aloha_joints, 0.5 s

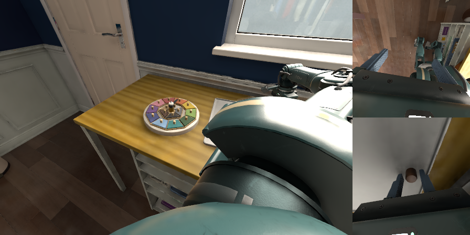R joints 85 113 -104 48 -88 75 -102, 9 -825 25, -16 -12 -98, 62 -79 0, 40. L joints 12 139 24 100 -32 108 -154, 276 312 423, 0 0 -100, 0 -100 0, 110. Torso joints 374. Base. Head -52 40. Camera 82 -67 447, 47 -60 -64, -79 -61 0
[0.203, 2.434, 0.415, 1.746, -0.554, 1.880, -2.690, 1.00, 1.492, 1.978, -1.817, 0.838, -1.531, 1.311, -1.788, 0.37, 0.374, 0.000, 0.000, 0.000, -0.909, 0.699]

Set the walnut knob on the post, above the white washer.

[0.203, 2.434, 0.415, 1.746, -0.555, 1.880, -2.690, 1.00, 1.480, 1.981, -1.797, 0.843, -1.535, 1.321, -1.788, 0.00, 0.374, 0.000, 0.000, 0.000, -0.908, 0.698]
